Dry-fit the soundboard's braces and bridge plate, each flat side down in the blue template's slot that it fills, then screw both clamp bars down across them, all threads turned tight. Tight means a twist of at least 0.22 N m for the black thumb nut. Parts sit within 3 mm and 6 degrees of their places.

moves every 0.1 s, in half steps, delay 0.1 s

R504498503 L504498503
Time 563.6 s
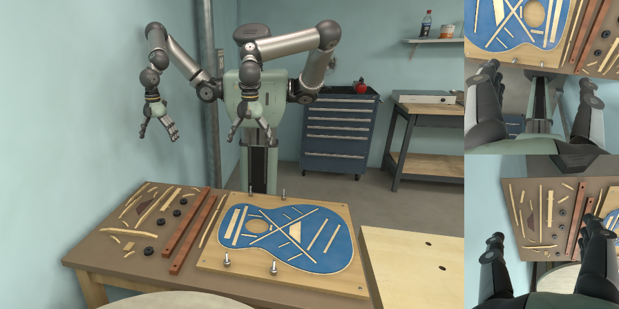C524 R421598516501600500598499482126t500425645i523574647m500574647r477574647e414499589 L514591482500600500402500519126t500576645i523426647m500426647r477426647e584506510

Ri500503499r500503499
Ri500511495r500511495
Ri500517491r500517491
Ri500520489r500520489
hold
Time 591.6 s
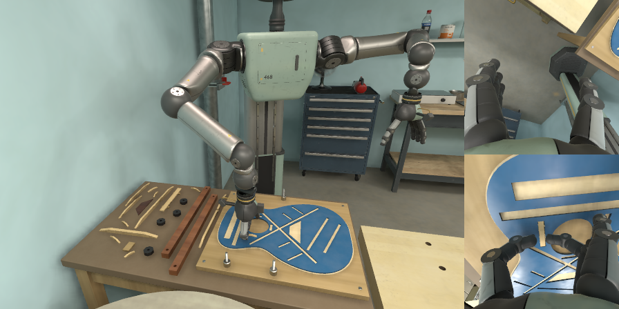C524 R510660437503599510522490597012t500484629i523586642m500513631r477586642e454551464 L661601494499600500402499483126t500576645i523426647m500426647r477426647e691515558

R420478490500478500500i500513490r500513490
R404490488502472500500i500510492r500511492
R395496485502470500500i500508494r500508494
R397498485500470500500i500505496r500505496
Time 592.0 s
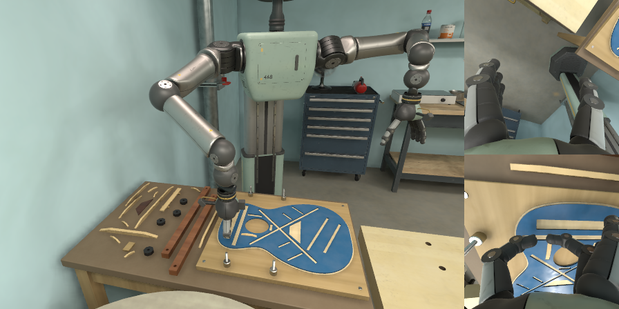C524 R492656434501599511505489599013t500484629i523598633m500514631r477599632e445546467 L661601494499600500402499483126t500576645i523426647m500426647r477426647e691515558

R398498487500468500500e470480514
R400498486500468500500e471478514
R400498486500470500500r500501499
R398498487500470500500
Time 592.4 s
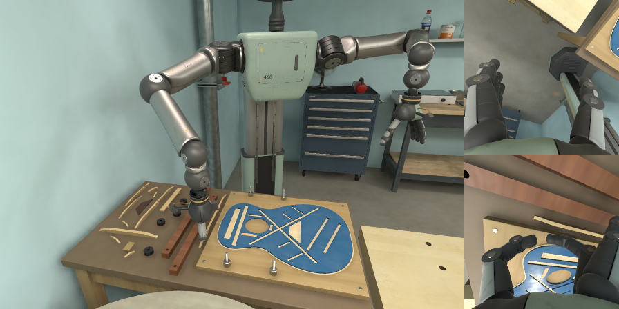C524 R470657431499599511482489598013t500484629i523602630m500514631r477602630e437542472 L661601494499600500402499483126t500576645i523426647m500426647r477426647e691515558

R396498487500470502500
R396500487500468502500
R399498484500468500500r500502498
R400498486500470500500
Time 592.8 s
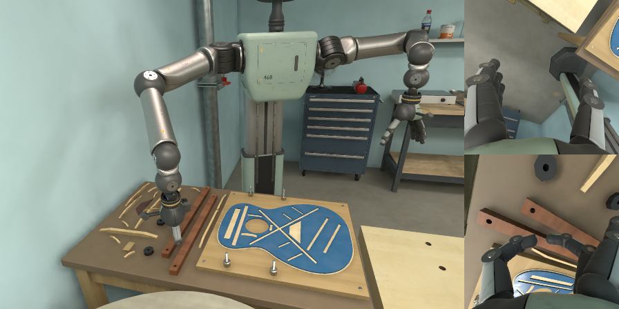C524 R448657427496599511459488591013t500484629i523602630m500514631r477601631e432540475 L660601494500600500402499483126t500576645i523426647m500426647r477426647e691515558

R402502488500470502500
R402508488500470502500
R410514487500472500500
R420520490500474500500
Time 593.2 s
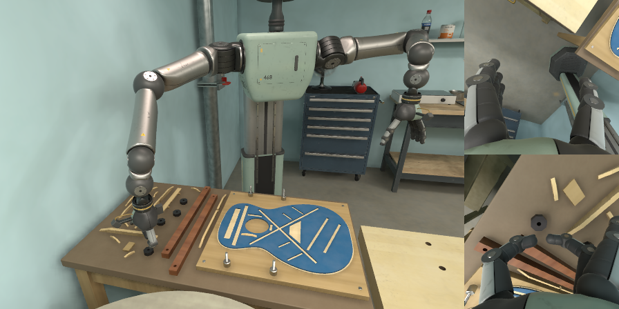C524 R426658424493599510441488580013t500484629i523602630m500514631r477601631e431540476 L660601494500600500402499483126t500576645i523426647m500426647r477426647e691515558

R432522490498478502500
R447520493498482502500
R459514495498488500500
R474508499500492500500
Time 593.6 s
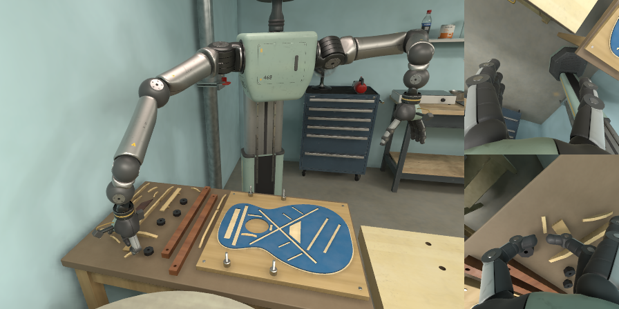C524 R413663421492599509429488569013t500484629i523602630m500514631r477601631e435545474 L660601494500600500402500483126t500576645i523426647m500426647r477426647e691515558

R486502502
hold
R498498502
hold
hold
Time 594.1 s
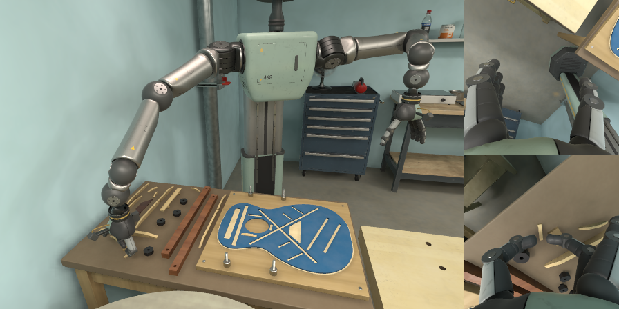C524 R410664421491599509427488568013t500484629i523602630m500514631r477601631e438548473 L660601494500600500402500483126t500576645i523426647m500426647r477426647e691515558

hold
hold
R502496504
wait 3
R501506504
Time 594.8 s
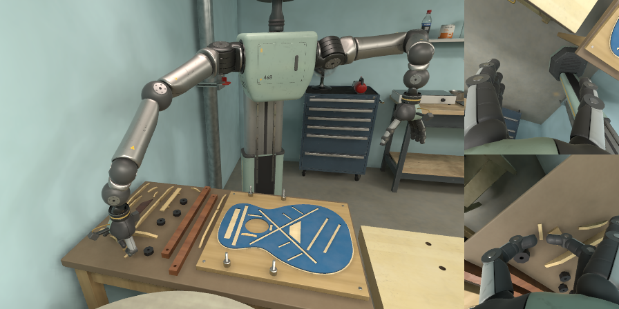C524 R410664421491599509427488568013t500484629i523602630m500514631r477601631e437547473 L660601494500600500402500483126t500576645i523426647m500426647r477426647e691515558

R501514504
R501518504498500500500
R501518504
R501516504
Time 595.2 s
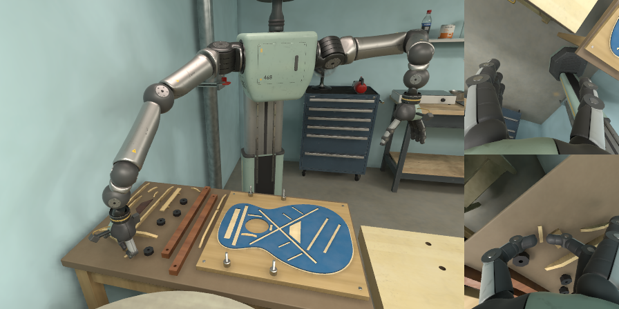C524 R410667421491599509427488568013t500484629i523602630m500514631r477601631e439550473 L660601494500600500402500483126t500576645i523426647m500426647r477426647e691515558

R502514502
hold
hold
hold
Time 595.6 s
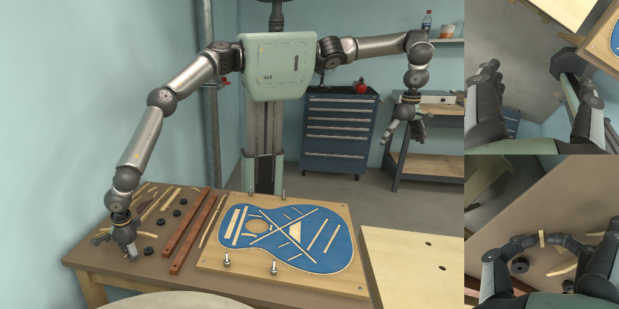C524 R410670421491599508427488568013t500484629i523602630m500514631r477601631e441553472 L660601494500600500402500483126t500576645i523426647m500426647r477426647e691515558

R501498504
Rt500502500m500498500r500502498
Rt500505500m500495500
hold
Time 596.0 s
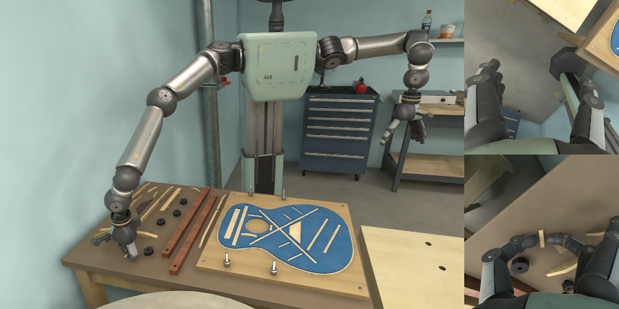C524 R410670421491599508428488568011t500485629i523602630m500514631r477601631e441553472 L660601494500600500402500483126t500576645i523426647m500426647r477426647e691515558

Rt500504500m500495500
Rt500504500m500495500
Rt500504500m500495500
Rt500501500m500498500
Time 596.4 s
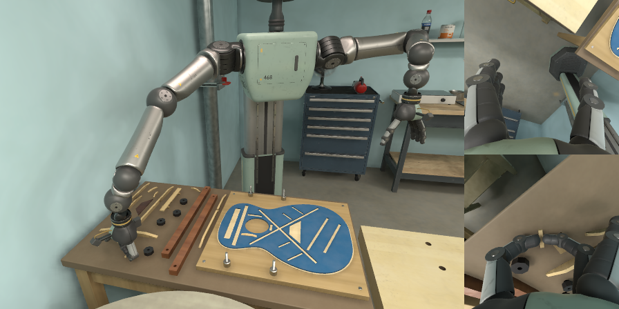C524 R410670421491599508427488568001t500489629i523602630m500509631r477600631e441553472 L660601494500600500402500483126t500576645i523426647m500426647r477426647e691515558

Rt500500499i500499501m500497498r500501499
Rt500502497i500494505m500494496r500498501
Rm500495496r500495504
Rt500504498i500494505m500494497r500495504
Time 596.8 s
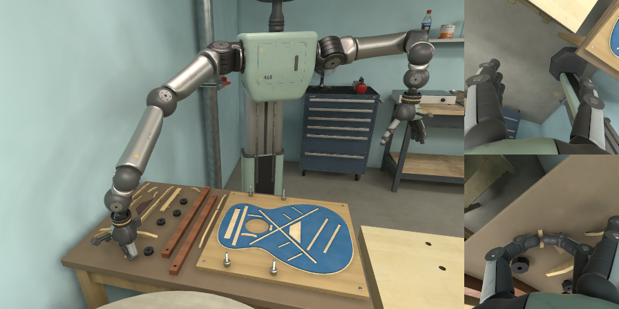C524 R410670421491599508427488568001t500489629i523600632m500508631r477598633e441553472 L660601494500600500402500483126t500576645i523426647m500426647r477426647e691515558

Ri500494505r500497503
Ri500493505r500498501
R501496504
R502488504i500497502r500498501
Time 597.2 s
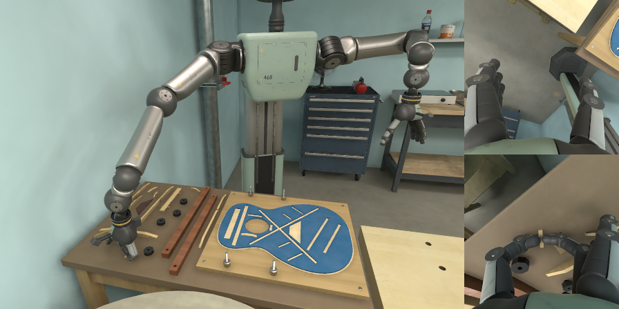C524 R410670421491599508427488568001t500489629i523592638m500508631r477592638e441553472 L660601494500600500402500483126t500576645i523426647m500426647r477426647e691515558

R509476505i500496502r500495503
R525464509500498500500
R548458512500494500500i500496502r500495503
R573466517500492500500i500496502r500496502
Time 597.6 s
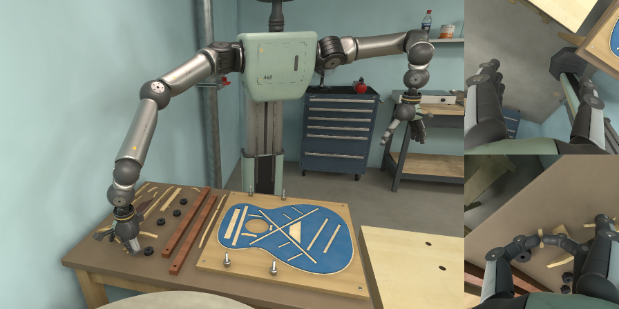C524 R416663422491599508426488566001t500489629i523587641m500508631r477587641e433544475 L660601494500600500402500483126t500576645i523426647m500426647r477426647e691515558

R591480521500490500500i500495502e484466504
R601490521502488500500i500496502r500497501
R605496519502488500500
R605500519500488500500
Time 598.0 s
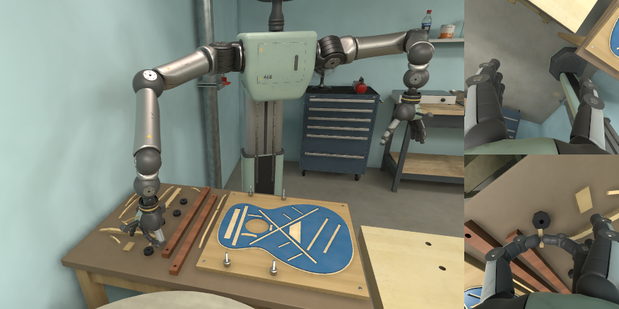C524 R434660426490599507422488561001t500489629i523583643m500508631r477583642e431539476 L660601494500600500402499483126t500576645i523426647m500426647r477426647e691515558

R605498521500486500500
R602498523502486500500
R601498521502488498500
R601500521500488498500
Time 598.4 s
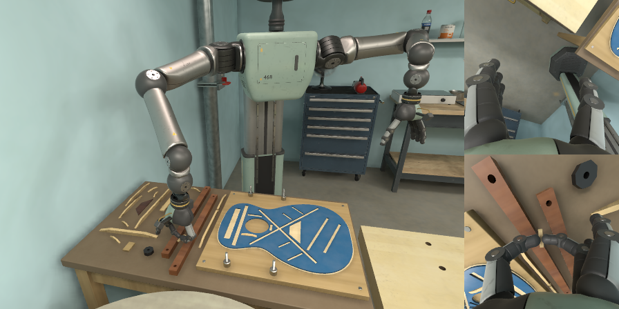C524 R457660430489599506416488553001t500489629i523582643m500508631r477583642e434538473 L660601494500600500402500483126t500576645i523426647m500426647r477426647e691515558

R601498519500488500500
R605498519500488500500e552506465
R605498519500488500500
R603498521500488500500
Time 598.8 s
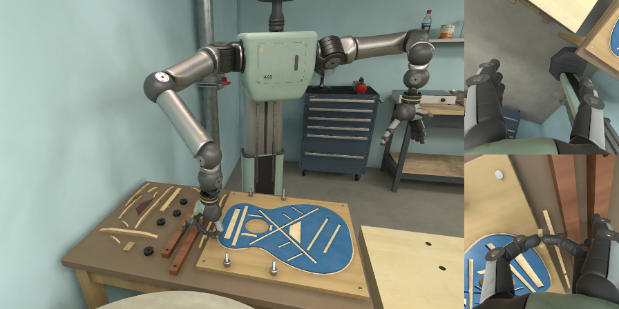C524 R479660434489599505412488545001t500489629i523582643m500508631r477583642e442540468 L660601494500600500402500483126t500576645i523426647m500426647r477426647e691515558

R602498523502488500500
R603498521500486498500
R601500521500486498500
R601500521500488500500
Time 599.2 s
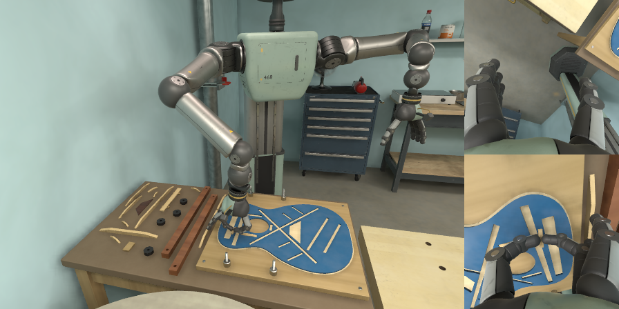C524 R501660439489599504407488536001t500489629i523582643m500508631r477583642e454542461 L661601494499600500402499483126t500576645i523426647m500426647r477426647e691515558

R599498520500488500500
R595498518500488500500
R585498518500490500500
R572498515500492500500
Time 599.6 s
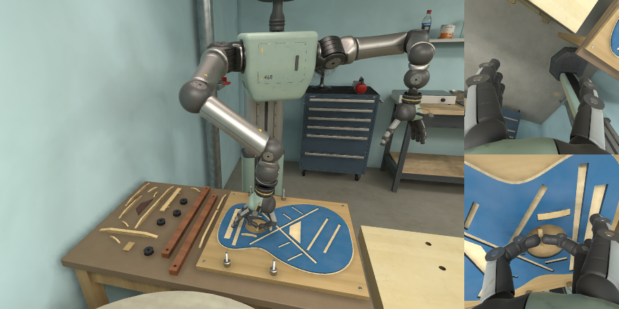C524 R523660443488599504405488528001t500489629i523582643m500508631r477583642e471546457 L661601494499600500402499483126t500576645i523426647m500426647r477426647e691515558

R558500513500492500500
R540500511
R529498508500498498500
R515498504500498498500
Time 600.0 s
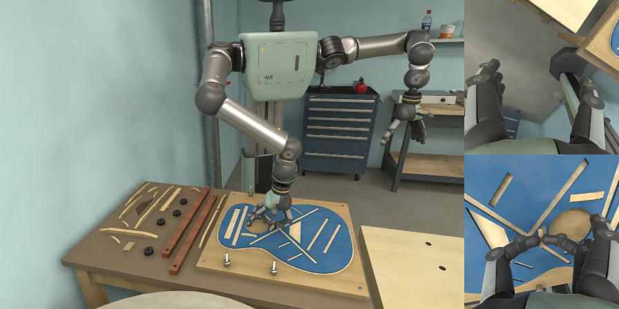C524 R535660445488599503404487523001t500489629i523582643m500508631r477583642e482547456 L661601494499600500402499483126t500576645i523426647m500426647r477426647e691515558

hold
hold
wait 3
R496500501
hold
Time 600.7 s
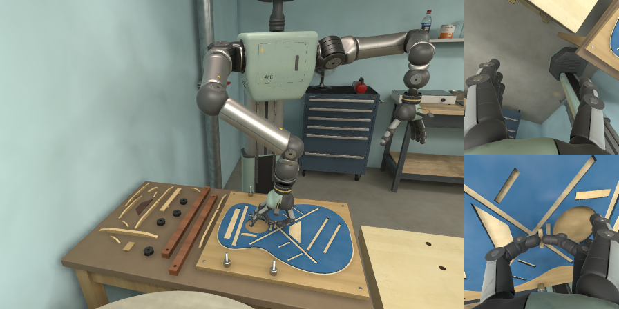C524 R536660445488599503403488523001t500489629i523582643m500508631r477583642e484548456 L661601494499600500402499483126t500576645i523426647m500426647r477426647e691515558

hold
hold
R490500503502500498500
R487502506505500495500e490496499
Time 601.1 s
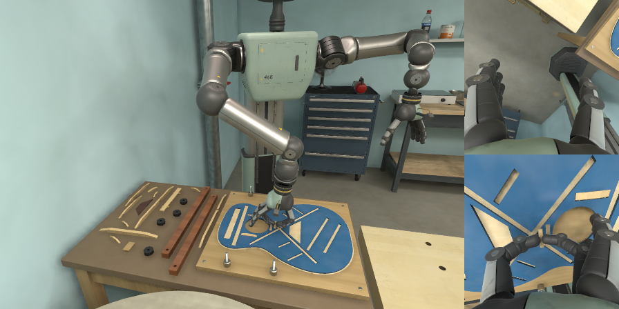C524 R536660445489599503403488523001t500489629i523582643m500508631r477583642e484548456 L661601494499600500402499483126t500576645i523426647m500426647r477426647e691515558

R483504506505500495500
R482504504506500497500
R486506504
R492508503
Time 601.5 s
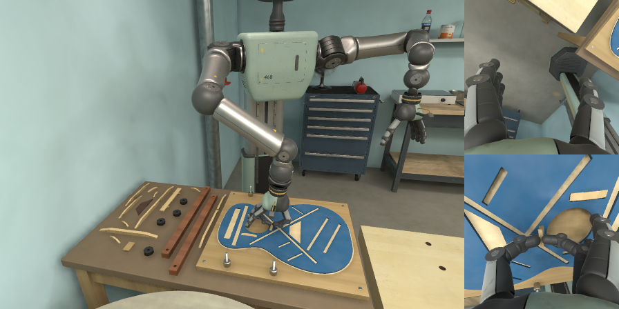C524 R533661446491599507403490522001t500489629i523582643m500508631r477583642e480547456 L661601494499600500402499483126t500576645i523426647m500426647r477426647e691515558

hold
hold
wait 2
R496502502
R498504502
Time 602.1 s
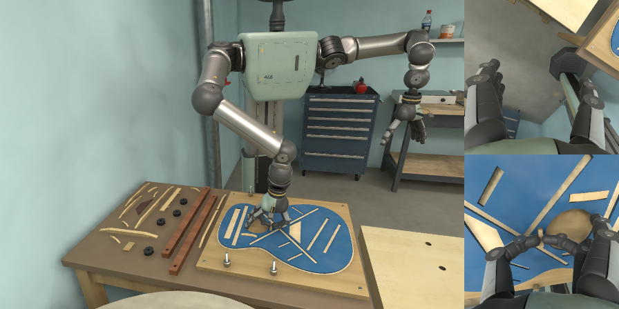C524 R532662446491599508403490522001t500489629i523582643m500508631r477583642e480548456 L661601494499600500402499483126t500576645i523426647m500426647r477426647e691515558

R498502502500500498500
hold
R498498500498500500500
R498500500496500501500
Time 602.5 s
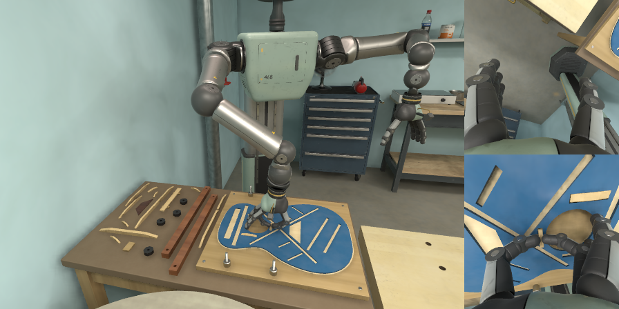C524 R532663446492599508403490522001t500489629i523583643m500508631r477583642e480548456 L661601494499600500402499483126t500576645i523426647m500426647r477426647e691515558

R498500500494500501500
R496500502492500501500
R498498502492500501500
hold
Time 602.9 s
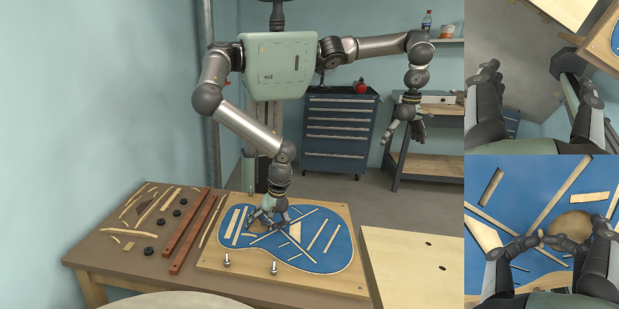C524 R532663446491600504403490523001t500489629i523583643m500508631r477583642e480548456 L661601494499600500402499483126t500576645i523426647m500426647r477426647e691515558

hold
R496500501
Rt500503498m500495497r500499501
Rt500501499m500498499r500499500
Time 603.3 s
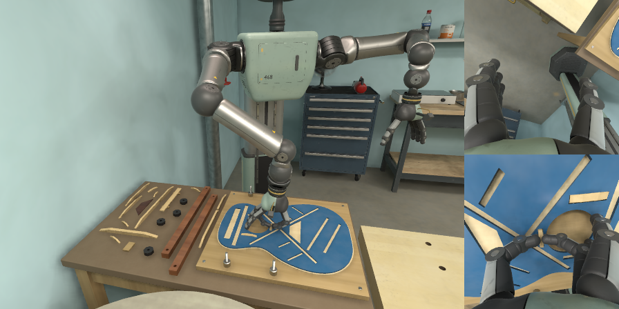C524 R532663446490600502403490523001t500489629i523582643m500508631r477583642e480548456 L661601494499600500402499483126t500576645i523426647m500426647r477426647e691515558

Rt500499500m500501500r500500499
Rr500501500
Rt500498500m500502500r500501500
Rm500502500
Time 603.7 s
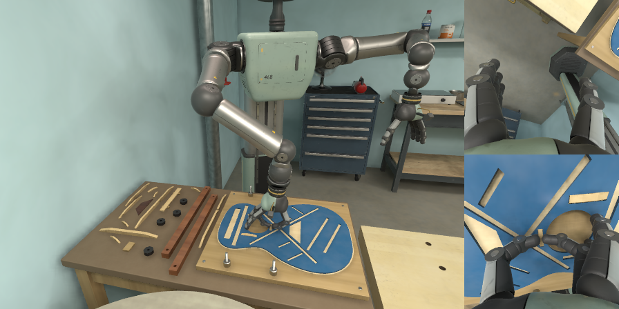C524 R532663446490600502403490523003t500488629i523582643m500509631r477583642e480548456 L661601494499600500402499483126t500576645i523426647m500426647r477426647e691515558

Rt500496500m500504500
Rt500496500i500507496m500505500r500506496
Ri500512493r500512492
Ri500516490r500515490
Ri500513491r500513491
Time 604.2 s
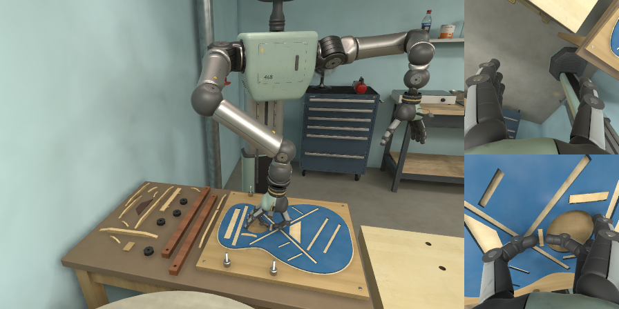C524 R532663446490600502403490523010t500485629i523588640m500513631r477587640e480548456 L661601494499600500402499483126t500576645i523426647m500426647r477426647e691515558

Ri500509493r500509494
Rr500505496
Ri500503497r500503498
hold
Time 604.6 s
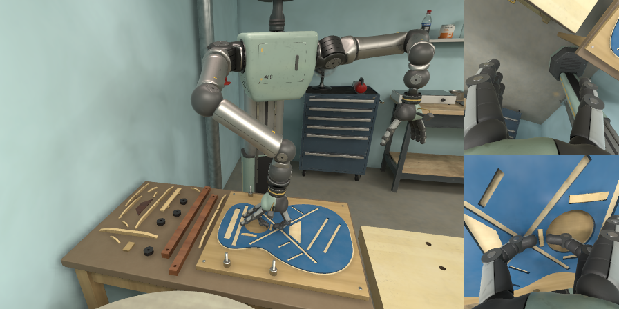C524 R532663446490600502403490523012t500484629i523600631m500514631r477602630e480548456 L661601494499600500402499483126t500576645i523426647m500426647r477426647e691515558

Rr500503497
Ri500503497r500502498
R498496502r500502498
R497488504
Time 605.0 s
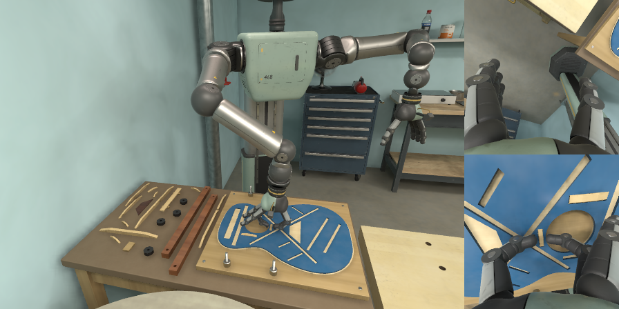C524 R532663446490600502403490523012t500484629i523600632m500514631r477601631e480548456 L661601494499600500402499483126t500576645i523426647m500426647r477426647e691515558

R491476509500502500500r500503497
R476468521500512500500
R460468537500522500500
R443478556500536498500
